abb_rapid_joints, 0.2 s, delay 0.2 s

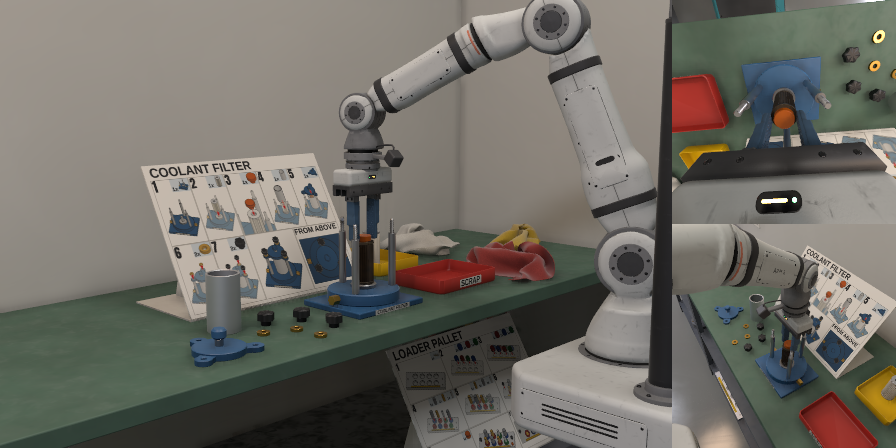R joints -23 14 104 0 62 22, 502 185 136, 0 0 -100, 0 100 0, 35. Torso joints 415. Camera -603 1277 401, 72 -67 -16, -68 -73 -1
MoveAbsJ [-22.5,14.4,104.1,0.4,61.6,22.3], vmax, fine, tool0;
g_MoveTo 35.5;
Set_torso [414.8];

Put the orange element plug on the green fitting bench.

MoveAbsJ [-22.5,13.9,103.5,0.4,62.7,22.4], vmax, fine, tool0;
g_MoveTo 22.7;
